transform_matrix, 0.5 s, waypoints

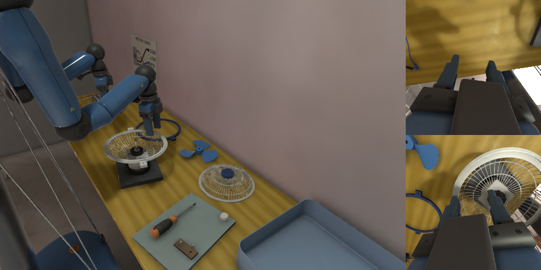R 460 -87 195, 7 -7 -100, -81 -59 -1, 56. L 384 238 218, 8 0 -100, -37 -93 -3, 55. Base. Camera 43 -947 718, 53 68 -50, 80 -59 5
right matrix: 0.585 -0.809 0.065 0.460 -0.805 -0.588 -0.073 -0.087 0.097 -0.010 -0.995 0.195; gripper: 0.056
left matrix: 0.925 -0.372 0.078 0.384 -0.373 -0.928 0.005 0.238 0.071 -0.033 -0.997 0.218; gripper: 0.055
base: 0.000 0.000 0.000

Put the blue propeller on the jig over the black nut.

right matrix: 0.946 -0.168 0.276 0.606 -0.165 -0.986 -0.036 -0.095 0.278 -0.011 -0.961 0.166
left matrix: 0.925 -0.372 0.077 0.385 -0.373 -0.928 0.004 0.239 0.070 -0.033 -0.997 0.217
